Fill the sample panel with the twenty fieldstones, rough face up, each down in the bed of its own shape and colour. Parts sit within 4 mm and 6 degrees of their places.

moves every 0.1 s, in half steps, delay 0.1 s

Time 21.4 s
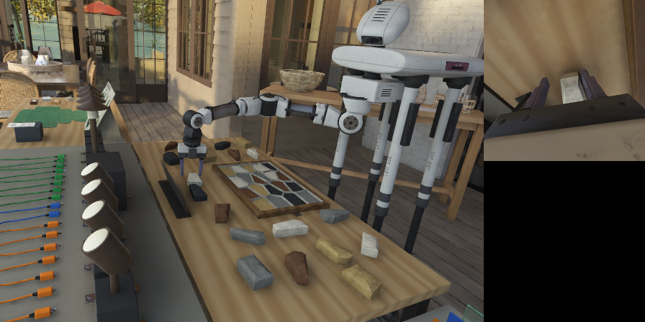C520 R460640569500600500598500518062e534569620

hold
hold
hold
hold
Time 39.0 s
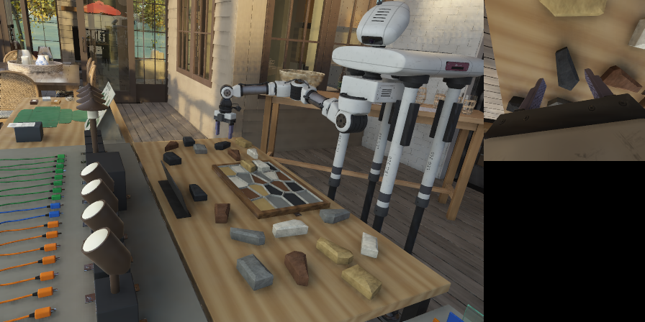C520 R488629676500600500580500439076e577559677

R501550498e494516498
R501538498e498512499
R502524501e499512502
R500510500
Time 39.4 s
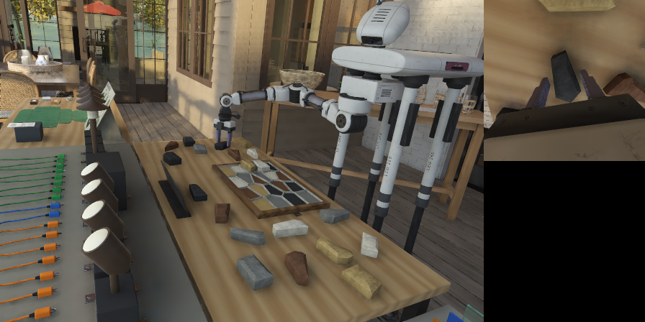C520 R488639676501600499580499439060e576563678

hold
hold
R500500500500500500474
hold
hold
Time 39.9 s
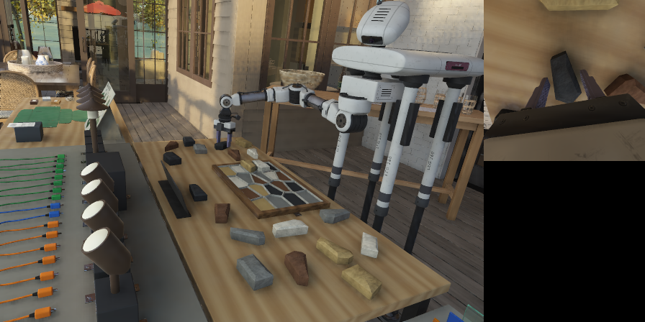C520 R488639676501600499580499439060e576564678

hold
hold
hold
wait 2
R500486500
